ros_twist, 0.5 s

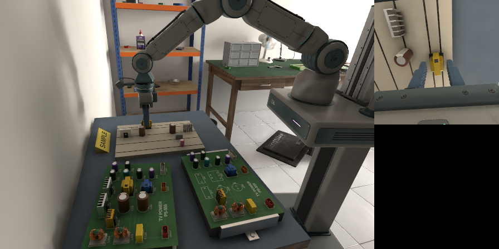R 701 1 49, 0 0 -100, 19 -98 0, 37. Camera 592 774 423, -6 -89 -45, -100 5 4

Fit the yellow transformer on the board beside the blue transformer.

twist: {linear: {x: -0.001, y: 0.000, z: -0.024}, angular: {x: 0.00, y: 0.00, z: 0.00}}
gripper: {position: 0.000}
